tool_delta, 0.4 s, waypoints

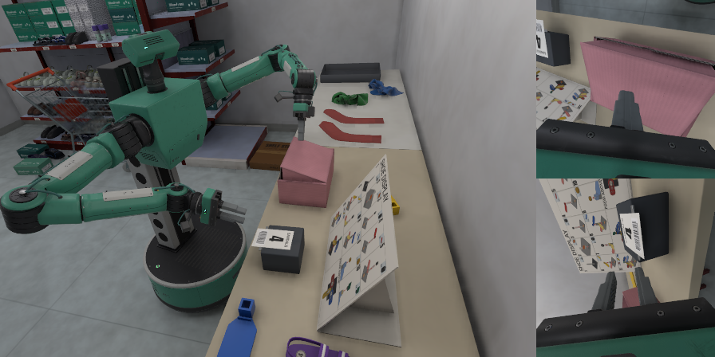R -138 620 739, 94 29 -17, -28 96 6, 28. L 74 536 1062, -11 90 -41, 24 43 87, 0. Base. Camera 1524, -5 55 83, 100 9 0

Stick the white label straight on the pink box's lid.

R537506498505505498500 L499500501500500501500 B500500500
